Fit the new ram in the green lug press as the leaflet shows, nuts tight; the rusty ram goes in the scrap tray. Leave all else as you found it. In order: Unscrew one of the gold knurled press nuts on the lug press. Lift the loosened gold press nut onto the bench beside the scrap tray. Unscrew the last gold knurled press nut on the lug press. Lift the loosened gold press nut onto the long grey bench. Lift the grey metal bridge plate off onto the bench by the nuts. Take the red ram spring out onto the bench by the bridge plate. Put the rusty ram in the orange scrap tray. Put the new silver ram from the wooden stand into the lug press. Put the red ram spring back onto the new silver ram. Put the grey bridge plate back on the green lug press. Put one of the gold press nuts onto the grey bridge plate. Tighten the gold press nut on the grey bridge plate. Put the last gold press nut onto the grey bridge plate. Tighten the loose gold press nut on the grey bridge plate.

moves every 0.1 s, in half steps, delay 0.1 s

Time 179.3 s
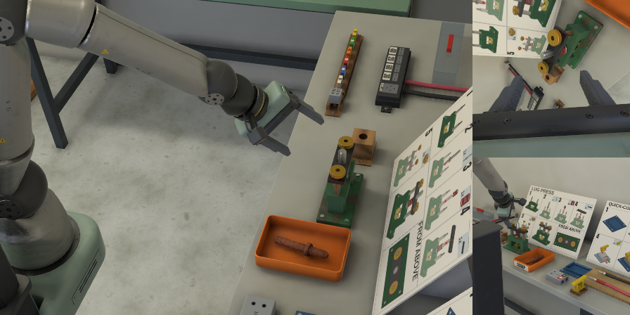C545 R513736497566574516428567482080e401642475

hold
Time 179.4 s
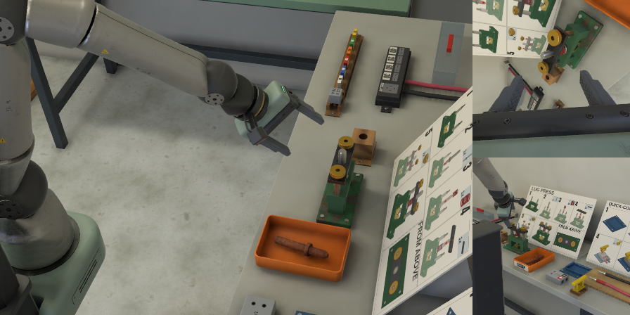C545 R513736496566574516428567482080e401642475

done
